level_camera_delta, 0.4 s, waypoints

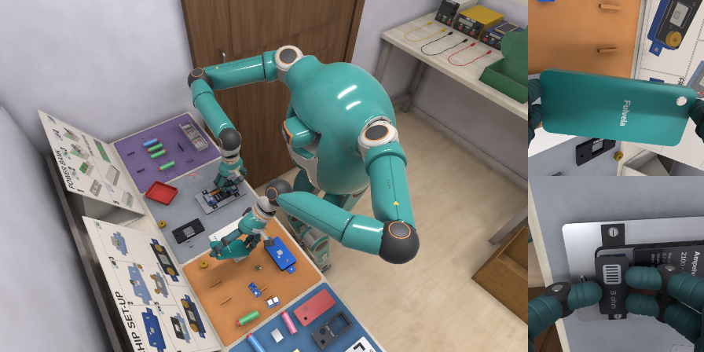R -122 983 752, -5 100 -3, -82 -6 -57, 17, tips 0 -19 130, 12 15 130, -12 15 130. L -92 878 443, -55 79 -28, -64 -61 -47, 120, tips 0 69 145, 12 -66 147, -12 -68 147. Base. Camera 1008, 0 78 63, 100 0 0

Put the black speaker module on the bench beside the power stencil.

R500494499500500500484t500504498i500497498m500496499 L500500500500500500485t500487503i500510502m500509503
